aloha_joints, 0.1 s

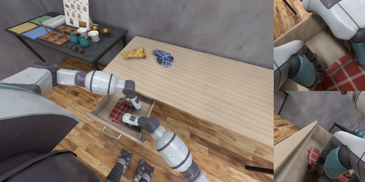R joints 31 26 -62 115 -129 43 142, 309 199 695, 0 38 -92, -1 92 38, 0, tips 16 54 150, 26 70 154, 6 71 154. L joints 67 57 -84 119 59 -61 -27, 436 202 693, -1 39 -92, 1 92 39, 0, tips 22 -53 151, 32 -70 155, 4 -66 153. Torso joints 483. Base. Head 26 57. Camera 177 30 1433, 49 24 -84, 44 -90 0
[1.169, 0.999, -1.472, 2.075, 1.031, -1.070, -0.468, 0.00, 0.022, -0.053, 0.151, 0.032, -0.070, 0.155, 0.004, -0.066, 0.153, 0.532, 0.449, -1.088, 2.006, -2.252, 0.749, 2.478, 0.00, 0.016, 0.054, 0.150, 0.026, 0.070, 0.154, 0.006, 0.071, 0.154, 0.483, 0.000, 0.000, 0.000, 0.451, 1.000]

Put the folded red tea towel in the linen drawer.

[1.163, 0.977, -1.477, 2.067, 1.005, -1.078, -0.446, 0.00, 0.027, -0.085, 0.136, 0.029, -0.043, 0.142, 0.006, -0.055, 0.148, 0.532, 0.469, -1.092, 1.997, -2.218, 0.718, 2.445, 0.00, 0.026, 0.084, 0.135, 0.029, 0.047, 0.143, 0.007, 0.060, 0.148, 0.483, 0.000, 0.000, 0.000, 0.450, 1.000]
